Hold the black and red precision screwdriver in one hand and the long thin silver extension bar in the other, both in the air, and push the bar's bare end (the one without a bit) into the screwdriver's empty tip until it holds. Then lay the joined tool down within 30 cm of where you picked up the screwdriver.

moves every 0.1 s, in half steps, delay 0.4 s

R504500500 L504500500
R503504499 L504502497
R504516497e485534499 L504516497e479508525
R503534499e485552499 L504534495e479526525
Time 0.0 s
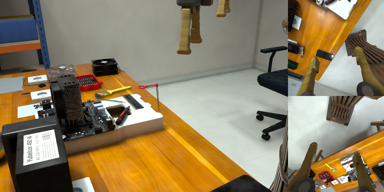C523 R571529495500600500463500407100e620465553 L531537414499600500538500592100e581480352

R503554499e483568498 L504554495e480542523
R504566497e482576500 L504564495e480548523
R504564497e483576498 L504562497e479548525
R504562497e485576499 L505560498e479548525
R503558499e485576499 L505558498e479548525
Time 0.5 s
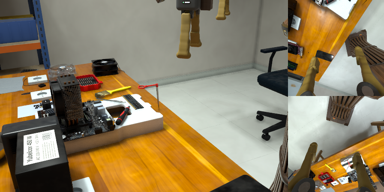C523 R571533495500600500463500407100e620469553 L531541414500600500538500592100e580484352

R503554499e487574500 L505554498e481548524
R503542499e489570499 L504544497e481546524
R503526499
hold
hold
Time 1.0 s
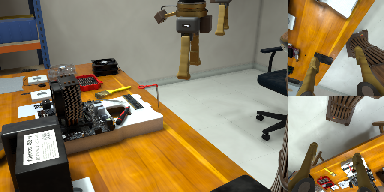C523 R571546495500600500463500407100e619480553 L531554414500600500538500592100e580495352

hold
R502502496499500502460 L502502501500500500460
R495506487494504508460 L489504517501500503460
R486510473488508516460 L471506537501500503460
R476516457479514525460 L450510562502500505460
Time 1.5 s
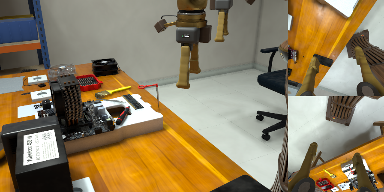C523 R571549495500600500463500407100e620485553 L531557414500600500538500592100e580500352

R466522446471520533460 L431514582502500505465
R455528432465524541473 L419520598504500506500
R447530421459528547500 L409522609505500509500e412492644
R442532414454530553500 L405522618505500509500e413508651
R440532409451532556500 L405522618505500509500e416524655
